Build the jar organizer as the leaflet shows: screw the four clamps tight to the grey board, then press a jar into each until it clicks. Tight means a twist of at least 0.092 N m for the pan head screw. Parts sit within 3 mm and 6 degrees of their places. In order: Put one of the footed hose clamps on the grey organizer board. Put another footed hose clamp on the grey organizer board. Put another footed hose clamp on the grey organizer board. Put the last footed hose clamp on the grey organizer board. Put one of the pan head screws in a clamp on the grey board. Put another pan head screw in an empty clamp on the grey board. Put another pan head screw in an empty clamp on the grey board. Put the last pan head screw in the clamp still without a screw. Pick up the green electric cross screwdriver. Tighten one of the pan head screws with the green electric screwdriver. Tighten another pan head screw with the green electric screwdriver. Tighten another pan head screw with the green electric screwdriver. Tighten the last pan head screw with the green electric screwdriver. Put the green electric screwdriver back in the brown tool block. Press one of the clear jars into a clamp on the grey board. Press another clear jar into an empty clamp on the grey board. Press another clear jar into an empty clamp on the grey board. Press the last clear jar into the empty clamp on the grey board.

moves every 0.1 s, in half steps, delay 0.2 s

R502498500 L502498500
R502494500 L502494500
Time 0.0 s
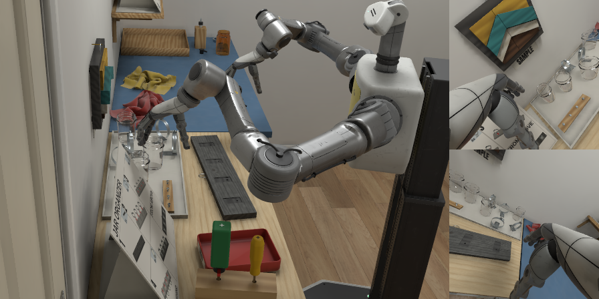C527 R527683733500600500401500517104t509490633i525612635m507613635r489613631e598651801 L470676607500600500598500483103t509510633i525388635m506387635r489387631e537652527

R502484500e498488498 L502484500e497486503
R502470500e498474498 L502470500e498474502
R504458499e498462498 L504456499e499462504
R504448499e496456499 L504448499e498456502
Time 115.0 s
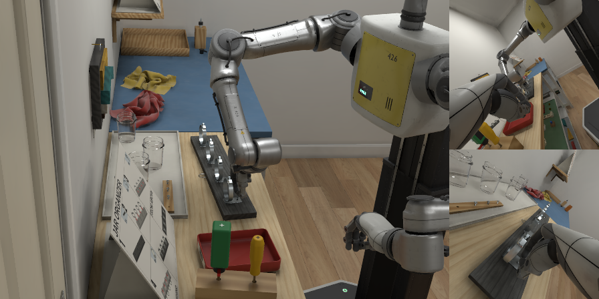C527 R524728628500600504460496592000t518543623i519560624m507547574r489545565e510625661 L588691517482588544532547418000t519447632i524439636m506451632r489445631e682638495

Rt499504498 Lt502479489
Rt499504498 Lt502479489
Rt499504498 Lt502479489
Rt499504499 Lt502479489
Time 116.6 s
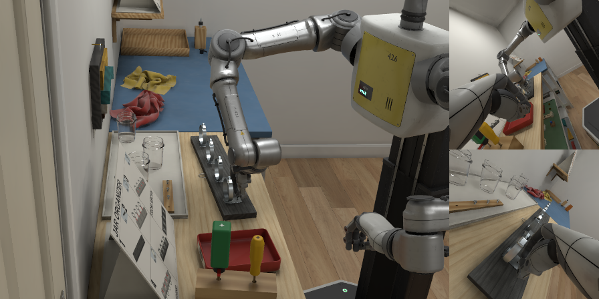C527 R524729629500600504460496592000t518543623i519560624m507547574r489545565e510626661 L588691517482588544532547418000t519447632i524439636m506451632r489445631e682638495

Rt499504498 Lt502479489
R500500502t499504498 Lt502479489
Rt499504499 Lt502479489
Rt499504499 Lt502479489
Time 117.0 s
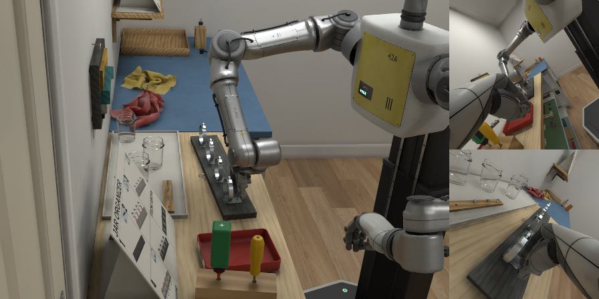C527 R524730629500600504460496592000t518543623i519560624m507547574r489545565e510626661 L588691517482588544532547418000t519447632i524439636m506451632r489445631e682638495

Rt499504498 Lt502479489
Rt499504498 Lt502479489
Rt499504498 Lt502479489
R502500502t499504499 Lt502479489
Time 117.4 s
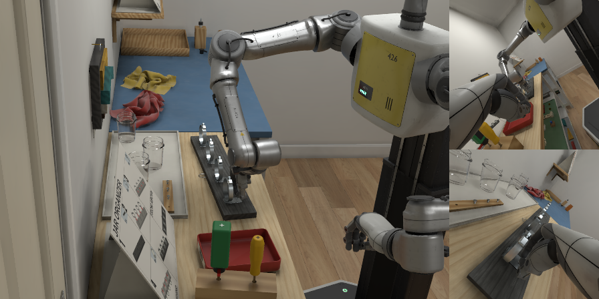C527 R524730629500600504460496592000t518543623i519560624m507547574r489545565e510627661 L588691517482588544532547418000t519447632i524439636m506451632r489445631e682638495

Lt502479489
Lt502479489
R501500504 Lt502479489
R501502504 Lt502479489
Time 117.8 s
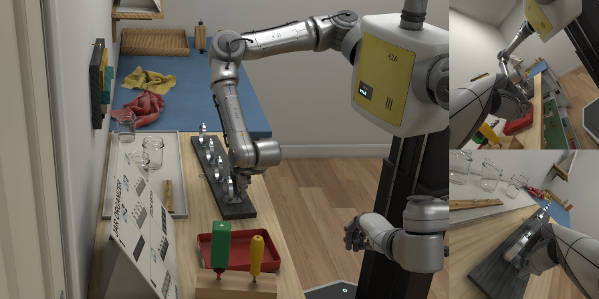C527 R524730629500600504460496592000t518543623i519560624m507547574r489545565e510627661 L588691517482588544532547418000t519447632i524439636m506451632r489445631e682638495

R500502502t499504498i500497499 Lt502479489
Lt502479489
Lt502479489
R501498504 Lt502479489
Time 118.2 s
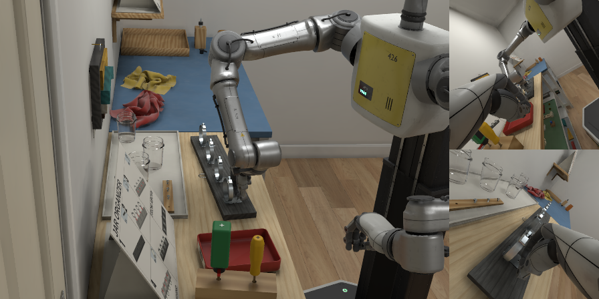C527 R524730629500600504460496592000t518542623i519559624m507547574r489545565e510627661 L588691517482588544532547418000t519447632i524439636m506451632r489445631e682638495

R501494504 Lt502479489
R500490502t500505498 Lt502479489
R500488502t500505498 Lt502479489
R501486504 Lt502479489
R501486504i500498499 Lt502479489
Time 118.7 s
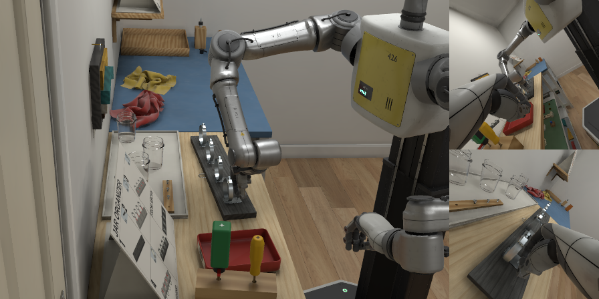C527 R524729629500600504460496592000t519545622i519558624m507547574r489545565e510626661 L588691517482588544532548418000t519447632i524439636m506451632r489445631e682638495

R500486502i500497499 Lt502479489
R502486502t500503499m500501499 Lt502479489
R502490502t500503499r500500499 Lt502479489
Lt502479489
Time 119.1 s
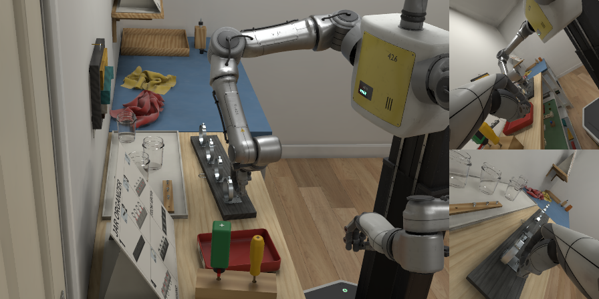C527 R524726629500600504460496592000t519545622i519558624m507547573r489545565e509624662 L588691517482588544532547418000t519447632i524439636m506451632r489445631e682638495

Rt500503499i501497498m500500499 Lt502479489
R501498504t500503499 Lt502479489
Rt500503499 Lt502479489
Rt500503499 Lt502479489
R500502500502500502500t500503499i500497499 Lt502479489
R502506498505500503500t500503499 Lt502479489
R502508498505500503500t500503499 Lt502479489
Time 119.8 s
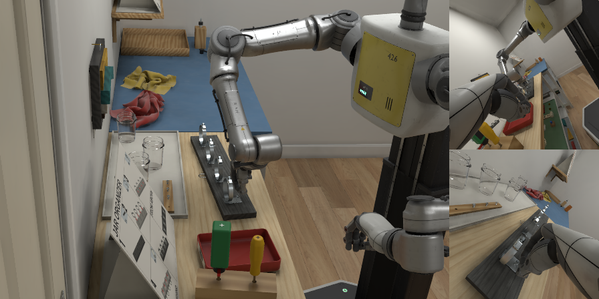C527 R524726629499600504460496592000t519545622i520558623m507548572r489545564e509624661 L588691517482588544532547418000t519447632i524439636m506451632r489445631e682638495

R502508500505500503500t500503499 Lt502479489
R502506502t500503499 Lt502479489
R502506502t500503499 Lt502479489
Rt500503499 Lt502479489
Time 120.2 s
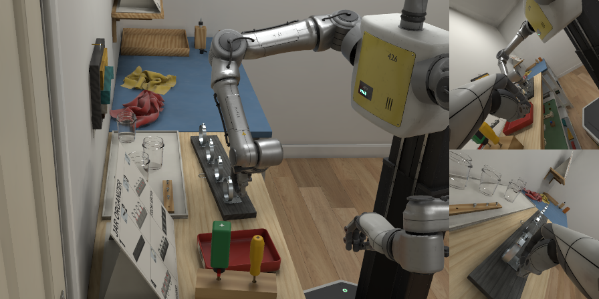C527 R524727628498600508460491591000t519545622i519558623m507548572r489545564e511626658 L588691517482588544533547418000t519447632i524439636m506451632r489445631e682638495

R500500502t500503499 Lt502479489
Rt500503499 Lt502479489
Rt500503499 Lt502479489
Rt500503499 Lt502479489
Rt500503499 Lt502479489
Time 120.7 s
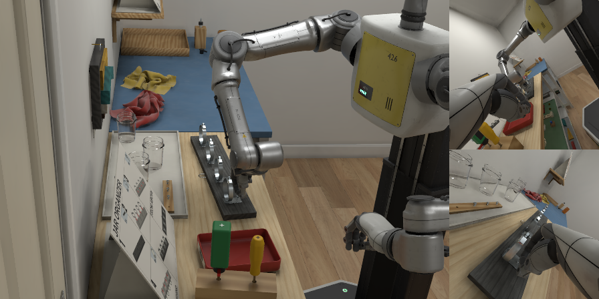C527 R524728628497600508460491591000t519545622i519558623m507548572r489545564e511626658 L588691517482588544532547418000t519447632i524439636m506451632r489445631e682638495

Lt502479489
Lt502479489
Lt502479489
Lt502479489
Lt502479489
Lt502479489
Lt502479489
Lt502479489
Lt502479489
Lt502479489
Lt502479489
Lt502479489
Lt502479489
Lt502479489
Lt502479489
Lt502479489
Lt502479489
Lt502479489
Lt502479489
Lt502479489
Lt502479489
Lt502479489
Lt502479489
Lt502479489
Lt502479489
Lt502479489
Lt502479489
Lt502479489
Lt502479489
Lt502479489
Lt502479489
Lt502479489
Lt502479489
Lt502479489
Lt502479489
Lt502479489
Lt502479489
Lt502479489
Lt502479489
Lt502479489
Lt502479489
Lt502479489
Lt502479489
Lt502479489
Lt502479489
Lt502479489
R500492502t500501499i500498499m500500501 Lt502479489
R500484502t499495500i500504500m499499503r500499503 Lt502479489
R501476504t498489500i499509500m499498505r500499506 Lt502479489
R501470504t498489500i499510500m500498505r500499507 Lt502479489
R498460502m500499504 Lt502479489
R495446503 Lt502479489
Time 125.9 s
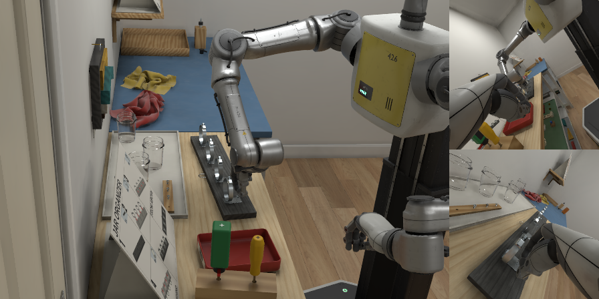C527 R524724628497600508460492591003t517536622i519566623m507546577r489544569e510623659 L588691517482588544532548418000t519447632i524439636m506451632r489445631e682638495

R491428504500498498500m500501502 Lt502479489
R486408503500494498500 Lt502479489
R480396502502494498500m500501501 Lt502479489
R476394503502494498500m500501501 Lt502479489
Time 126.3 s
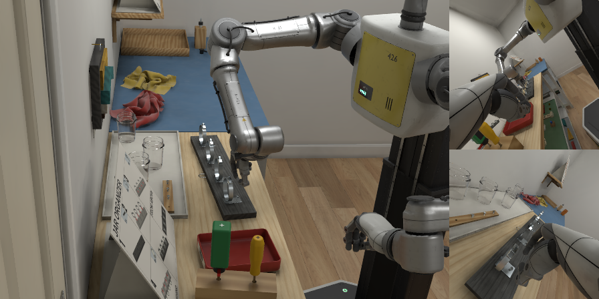C527 R523712628498600508459492591008t517533622i518569623m507546579r489544571e508612663 L588691517482588544532548418000t519447632i524439636m506451632r489445631e682638495

R468392503501492496500 Lt502479489
R460394503501490496500 Lt502479489
R447402503501486496500 Lt502479489
R437410503501484494500e510428539 Lt502479489
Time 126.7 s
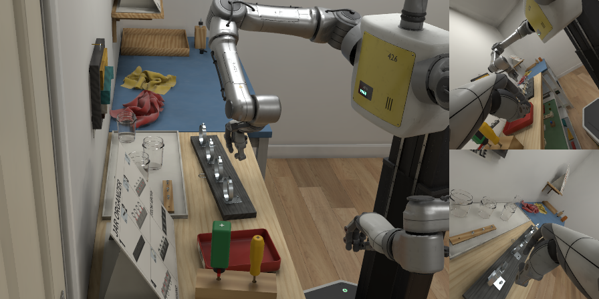C527 R517689628500600508454493588008t517533622i518569623m507547580r489544571e508595670 L588691517482588544532548418000t519447632i524439636m506451632r489445631e682638495

R421432503500480492500e515430530 Lt502479489
R404460502500476492500e511456522 Lt502479489
R400500503500476492500 Lt502479489
R407540504502476491500 Lt502479489
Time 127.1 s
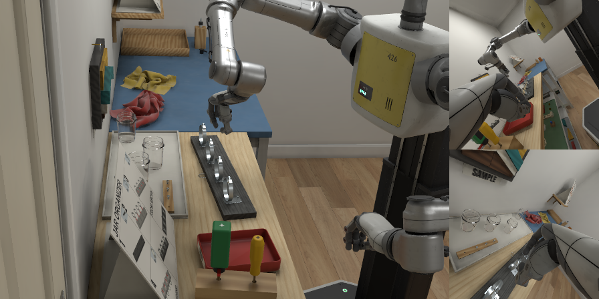C527 R502672628504600508442496581008t517533622i518569623m507547580r489544571e510581678 L588691517482588544532548418000t519447632i524439636m506451632r489445631e682638495

R419572505501480494500 Lt502479489
R433590504502482498500 Lt502479489
R447600503500486498500e484578483 Lt502479489
R459604501500488498500e486584485 Lt502479489
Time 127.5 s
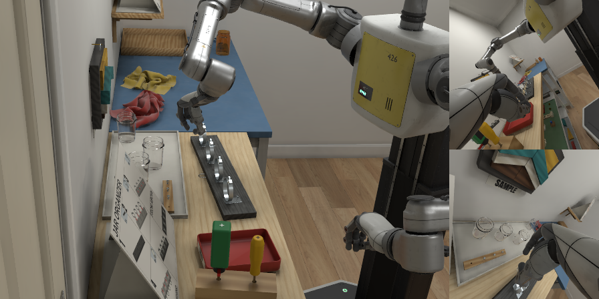C527 R481685629510599512429499570008t517533622i518569623m507547580r489544571e508591678 L588691517482588544533547418000t519447632i524439636m506451632r489445631e682638495

R468608503500490500500e492582481 Lt502479489
R476612503500492500500e497582476 Lt502479489
R482608502498494500500e498580472 Lt502479489
R486600501498494500500 Lt502479489
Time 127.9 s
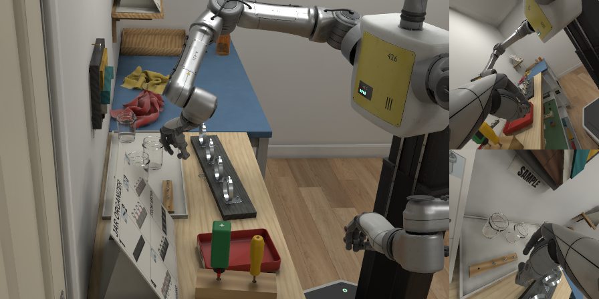C527 R474707628512598513424500565008t517533622i518569623m507547580r489544571e506607674 L588692517482588544533547418000t519447632i524439636m506451632r489445631e683638495

R492582502 Lt502479489
R497560503 Lt502479489
R500534502498498502500 Lt502479489
R501514504 Lt502479489
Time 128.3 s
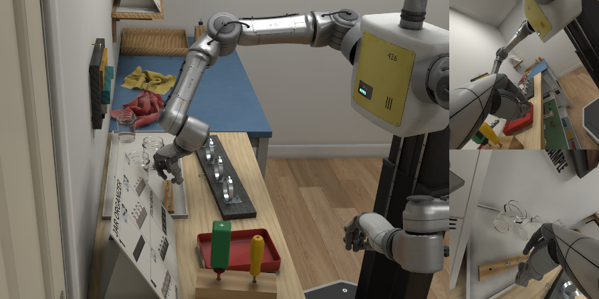C527 R471723628512598514422501563008t517533622i518569623m507547580r489544571e507620670 L588692517482588544532547418000t519447632i524439636m506451632r489445631e683637495

Lt502479489
Lt502479489
Lt502479489
Lt502479489
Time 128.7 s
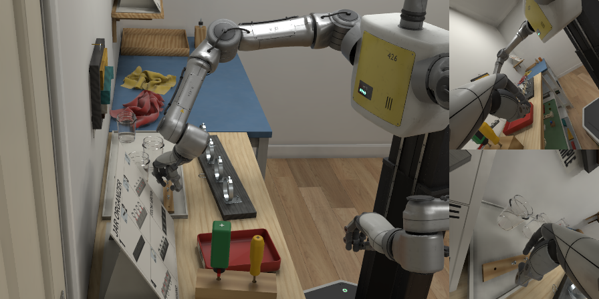C527 R471726628511599513422500562008t517533622i518569623m507547580r489544571e507621670 L588691517482588544532547418000t519447632i524439636m506451632r489445631e683637495

Lt502479489
Lt502479489
Lt502479489
Lt502479489
Lt502479489
R502502502 Lt502479489
R502516502 Lt502479489
R502528502 Lt502479489
R502528502 Lt502479489
R500520502 Lt502479489
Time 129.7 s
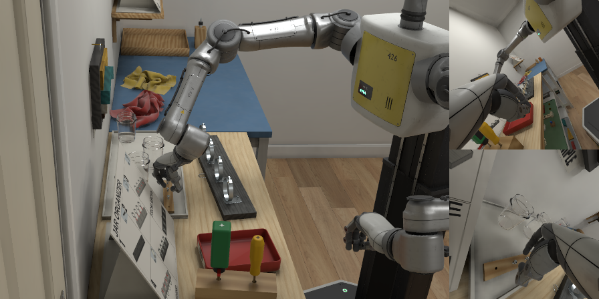C527 R471728628511598513422500562008t517533622i518569623m507547580r489544571e507624669 L588691517482588544532547418000t519447632i524439636m506451632r489445631e682637495

R501514504 Lt502479489
R503510503 Lt502479489
R502504502 Lt502479489
Lt502479489
